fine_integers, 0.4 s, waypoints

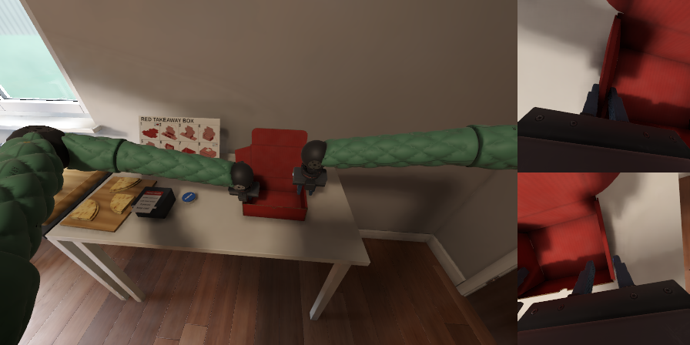R 697 -124 121, 24 -1 -97, -3 -100 0, 34. L 709 107 58, 43 -1 -90, -3 -100 -1, 18. Base. Head 5 38. Camera 148 7 638, 78 7 -62, 9 -100 0
69659,-12383,12056,31102,-381,3844,3404,70873,10725,5751,30636,-463,6901,1802,0,0,0,881,6616

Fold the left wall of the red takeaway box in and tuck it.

69722,-12318,12027,31100,-381,3843,3404,70990,11150,4920,31114,-631,6959,2811,3,-1,-2,876,6618
